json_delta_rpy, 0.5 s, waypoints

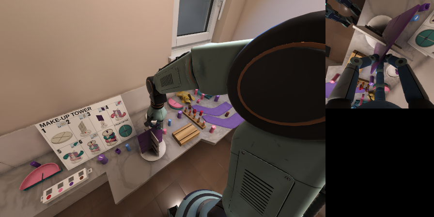R 397 140 211, -2 7 -100, 93 37 1, 0, tips 0 -9 146, 5 4 145, -5 4 145. Base. Head -14 44. Camera 48 190 685, 70 -17 -70, -24 -97 0

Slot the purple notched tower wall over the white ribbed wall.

{"arm": {"position": {"x": -1.0, "y": -0.6, "z": -10.1}, "rotation": {"roll": 0.1, "pitch": 0.1, "yaw": 0.0}, "grip": 0.20, "thumb": {"thumb_x": 0.0, "thumb_y": 24.6, "thumb_z": -16.1}, "index": {"index_x": -27.5, "index_y": -17.4, "index_z": -24.8}, "middle": {"middle_x": 27.7, "middle_y": -17.7, "middle_z": -26.5}}, "base": {"forward": -0.2, "left": 0.0, "turn_left": 0.0}}
